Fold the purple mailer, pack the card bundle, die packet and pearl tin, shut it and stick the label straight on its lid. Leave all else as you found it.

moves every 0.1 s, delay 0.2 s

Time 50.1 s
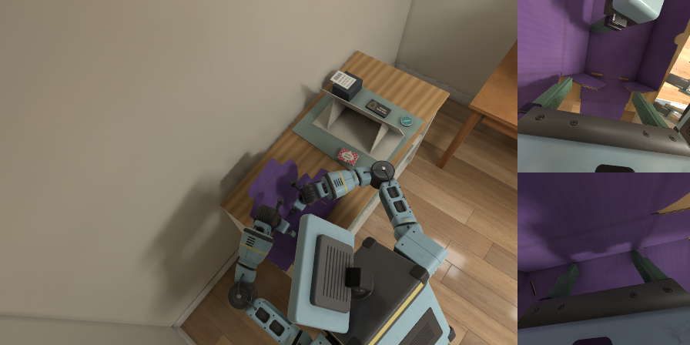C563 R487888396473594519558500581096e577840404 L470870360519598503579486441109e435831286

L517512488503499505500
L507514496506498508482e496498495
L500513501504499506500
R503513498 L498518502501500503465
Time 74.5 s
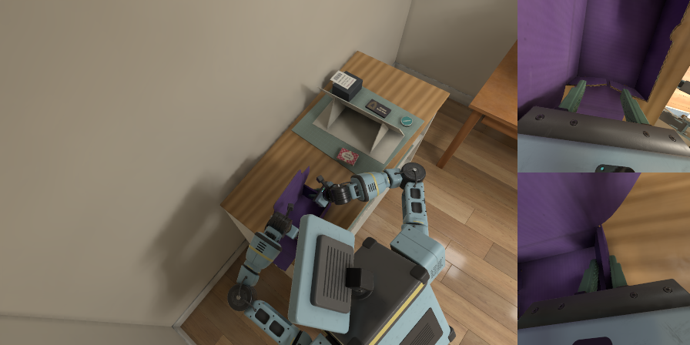C563 R504880404447576536558502581021e608847403 L476874358507599513581502441063e434831285

hold
hold
hold
hold
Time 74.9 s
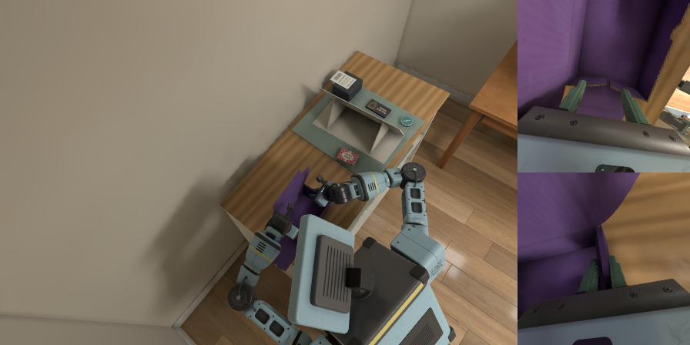C563 R504880405447576536558502581020e608846403 L476874358507599513581502441063e434831285

hold
hold
R501503503501501498510
R500505502
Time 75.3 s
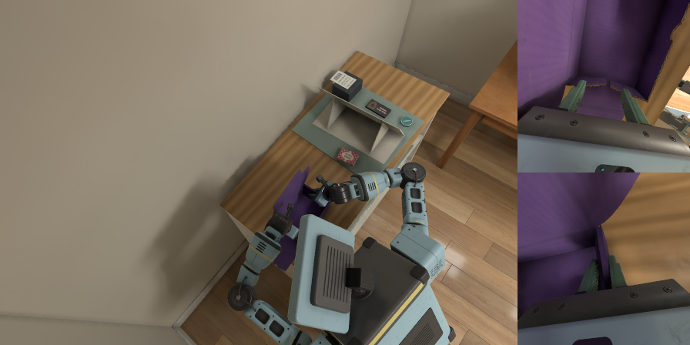C563 R504880405447576536558502581020e608846403 L476874358507599513581502441063e434831285

hold
R499502502501500499470
R500499503501500500500
R502498505
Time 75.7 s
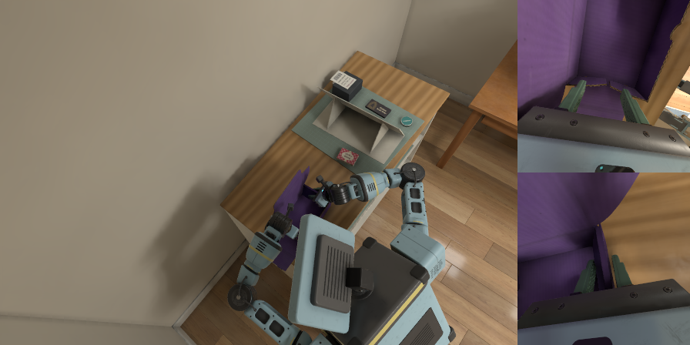C563 R504881404448577537558501581022e607847403 L476874358507599513581502441063e434831285

R502498505
hold
hold
hold
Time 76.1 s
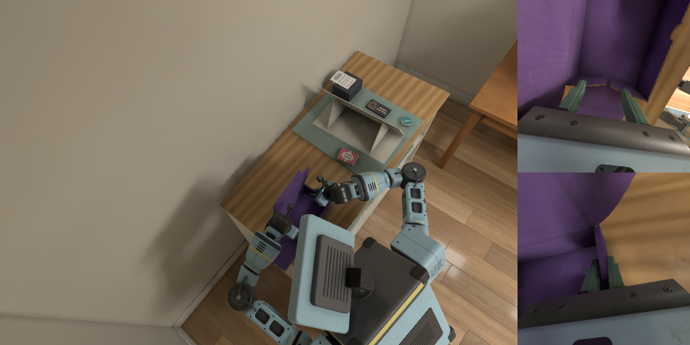C563 R505880405447577537559501581011e608846403 L476874358507599513581502441063e434831285

hold
hold
hold
R499510502500500500507
R499518501
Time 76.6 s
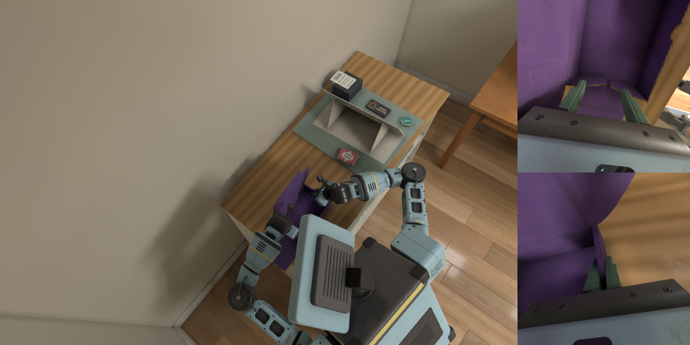C563 R505880405448577538559500581009e608846403 L476874358507599513581502441063e434831285

R500522501
R499521501
R499517501
R499518501500500500510
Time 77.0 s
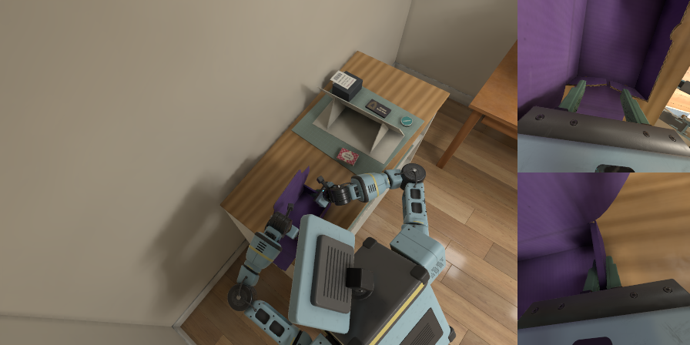C563 R505884406448576538559500581010e608848403 L476874358507599513581502441063e434831285

R499521501500500501503
R499524502
R499525502501500501500
R499521502
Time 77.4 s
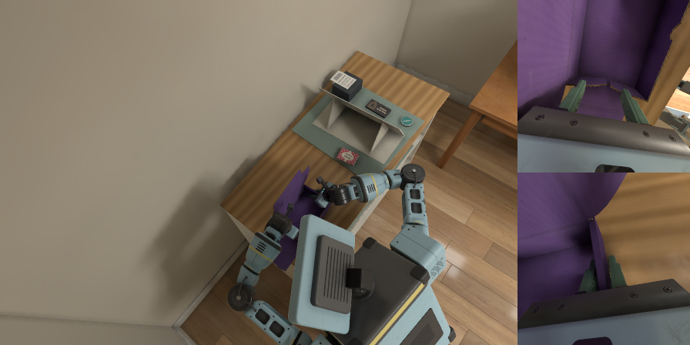C563 R505885405449578537559501581013e608849403 L476874358507599514581502441063e434831285

R498508503
R498495503e503496500
R497492503
hold
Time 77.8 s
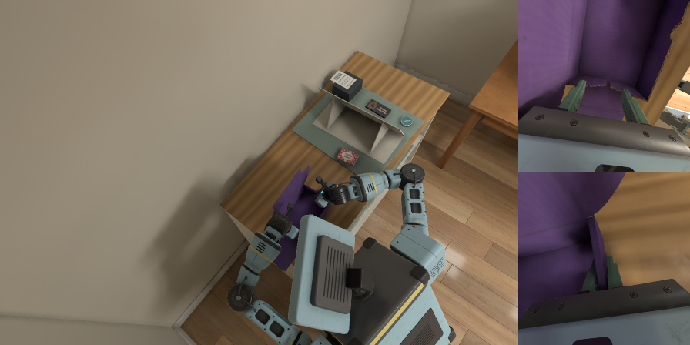C563 R505885405451579536559500581013e607847403 L476874358507599513581502441063e434831285

hold
hold
R502488499500500500517
R505474497500500500500 L498511499
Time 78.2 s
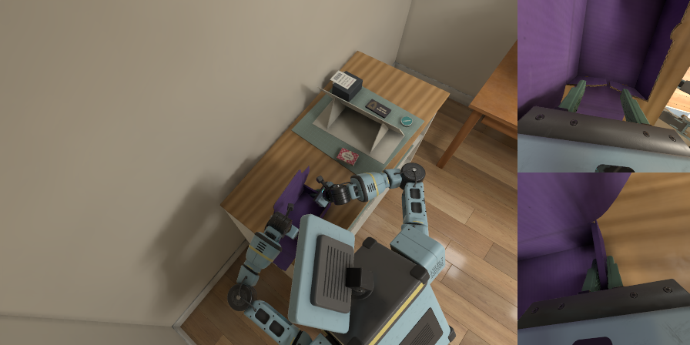C563 R505883405448577538559500581013e608847403 L476874358507599513581502441063e434831285

R505463496 L498497499
R505460497500498499540 L498482498498499499500
R505473496501485493540 L495475492500495497500e493486490
R506488496501472487540 L490477483502490496460
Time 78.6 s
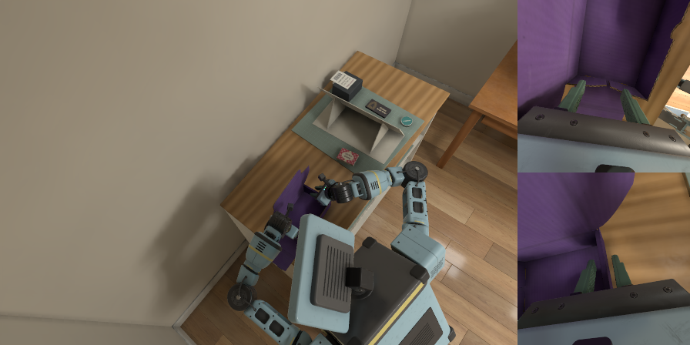C563 R507868404448577537558500582044e609842404 L475871358508599511581500442065e434829285

R505496496501467485500 L484486478505481494460
R505498496502465484500 L480493477507472490460
R504498496502465484500e491490503 L477499478508468488460
R504498496502466485500 L477504479507468489469
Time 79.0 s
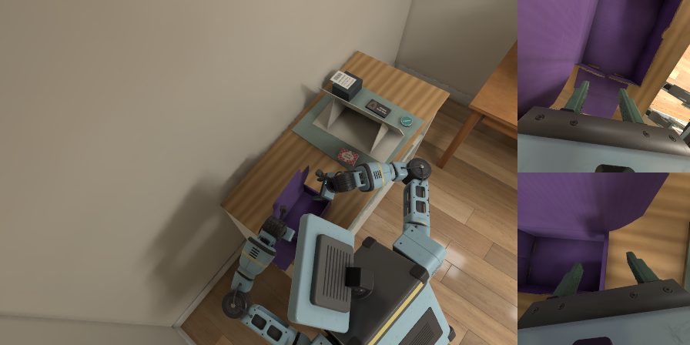C563 R510864402453587516513489599084e609837404 L469864349512597522594495467031e425828271

R502501499502465485500 L478506479507467489500
R499504501502465484500 L478508479508467488500
R497505503502465484500 L478509480508467488500e489511450
R496505504502466484500 L478510480508468489500
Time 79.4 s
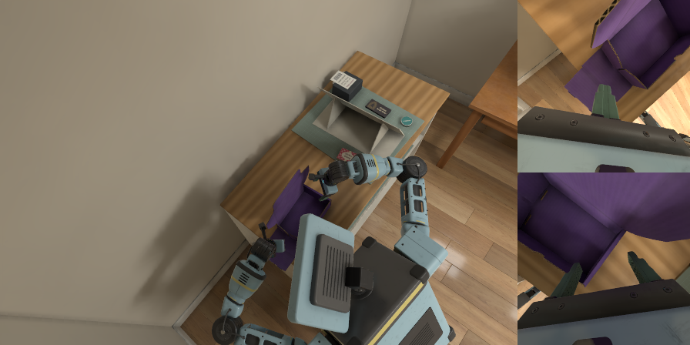C563 R511864402468595500465488593084e600834406 L461865340513591539598483509000e419834249

R496505504502470486500 L479511481508468489500
R495506504502476489500 L480512481508467488500
R494510504501486494500e483498500 L481513482507467488500
R493515504e491500500 L482512483507469489500
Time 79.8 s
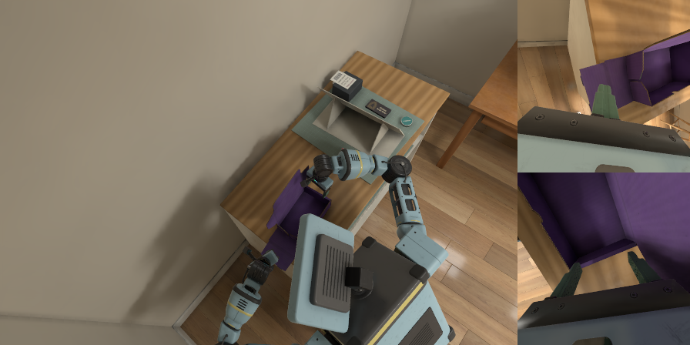C563 R509867403494600494422499562084e587833406 L451871329502583556574461555000e418839229

R496517503e497505500 L489507490505482494500
R499517502 L497502497502494498500
R502513503497500502500
R503513504494500504500 L500504502499500500500
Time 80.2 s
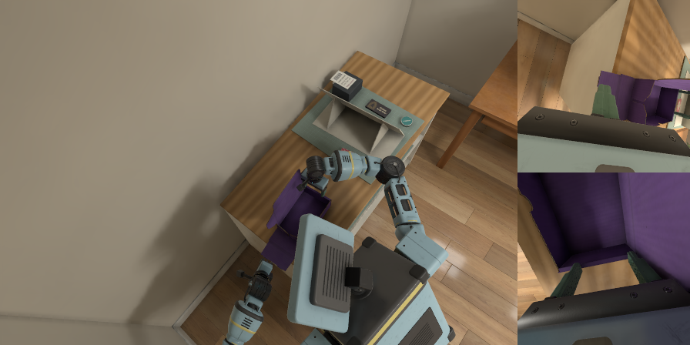C563 R507871404495600494419500559083e585834406 L446874324492578562551450570000e420842220

R504513506494500505500 L500517503
R504513506494500505500 L500529503
L501528504
L502521505e501507503
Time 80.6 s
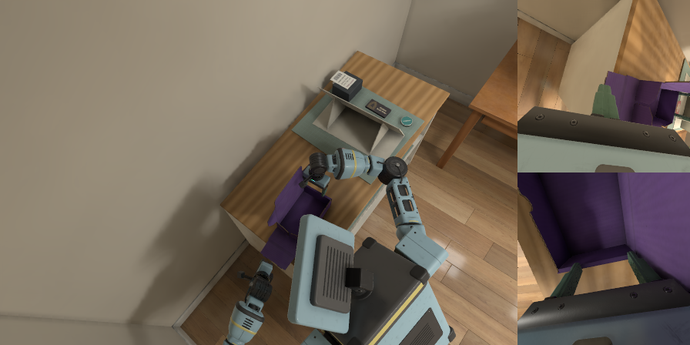C563 R508871406489598485419500559083e589836406 L447880325492578562551450570000e420845221

R500513500500501500500 L502512504
hold
hold
hold
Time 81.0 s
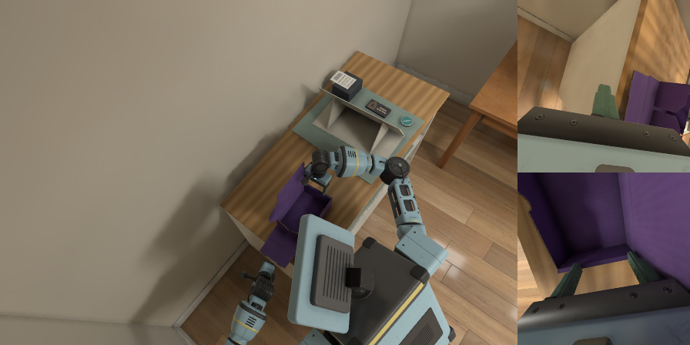C563 R508871406488598483419500559083e589836406 L447886326492578562551450570000e420847222

L507501509
R499513500 L515500517
R498513499503500497500 L515495518498498505500
R497513497506500495500 L511487516495497510500
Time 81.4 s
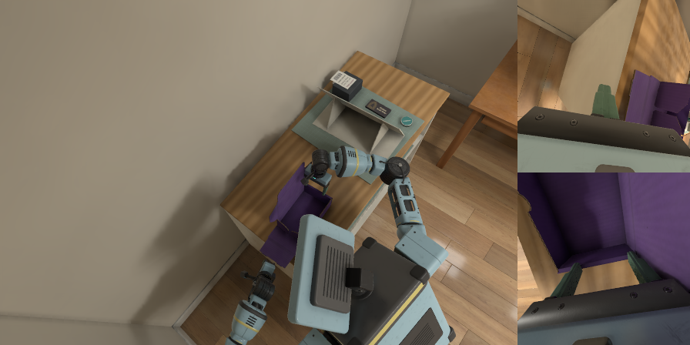C563 R508871406488598483419500559083e589836406 L449886328492578562551450570000e420848227

R496513495507500495500 L513478517494497512500
R497513496506500495500 L515472520494497513500e505480558
R498513498504500497500 L514475519494498512500
L512482515495499510500
